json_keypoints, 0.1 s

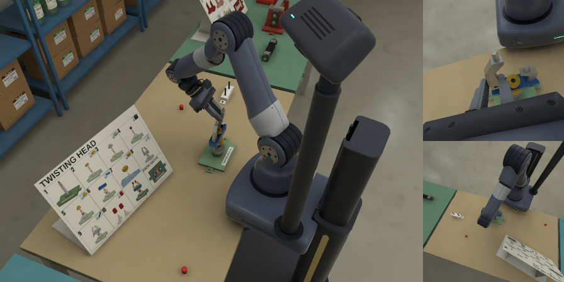R 340 -110 180, -70 -13 -70, -18 98 0, 21. Base. Camera -175 802 1152, 35 -59 -73, -85 -52 0
{"arm": {"points": [424.1, -95.2, 264.1, 343.7, -130.1, 179.7, 336.4, -90.3, 179.8]}, "base": [0.0, 0.0, 0.000]}

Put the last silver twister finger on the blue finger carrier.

{"arm": {"points": [424.1, -97.0, 252.8, 341.7, -122.3, 168.6, 337.9, -101.2, 168.8]}, "base": [0.1, 0.1, 0.000]}
